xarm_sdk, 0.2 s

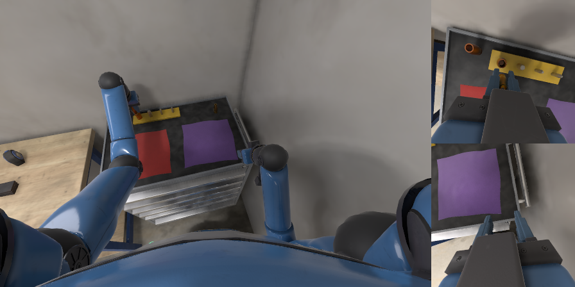R 434 -144 1068, 55 11 -82, 19 -98 0, 49. L 701 364 1062, 33 9 -94, 24 -97 0, 19. Base. Camera 101 -4 1657, 54 -2 -84, -5 -100 0
right.set_servo_cartesian([433.5, -144.4, 1068.5, -179.8, -34.5, 11.0])
right.set_gripper_position(442)
left.set_servo_cartesian([701.3, 364.4, 1061.9, -179.9, -20.2, 14.1])
left.set_gripper_position(171)
base.move(0.0, 0.0, 0.0)

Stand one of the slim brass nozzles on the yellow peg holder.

right.set_servo_cartesian([433.1, -144.2, 1068.7, -179.7, -34.5, 11.0])
left.set_servo_cartesian([720.4, 318.9, 1062.5, -180.4, -20.0, 9.8])
left.set_gripper_position(13)
